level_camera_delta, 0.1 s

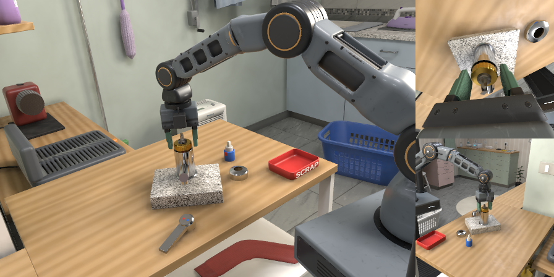R -102 401 871, 0 100 0, 100 0 8, 57. Camera 546, -3 42 91, 100 8 0

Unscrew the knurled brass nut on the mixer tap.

R500503499500553500500
